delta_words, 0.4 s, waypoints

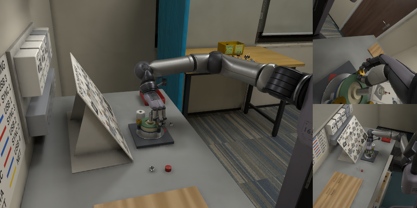R 25 474 824, 5 99 -11, 42 -12 -90, 11, tips 12 27 104, 20 52 105, 5 51 105, -8 34 54. Base. Camera 546, 2 43 90, 100 -4 0

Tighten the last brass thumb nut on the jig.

R right 1 cw 48 close 11t502514496i499491497m500493497r500500497 B500500500
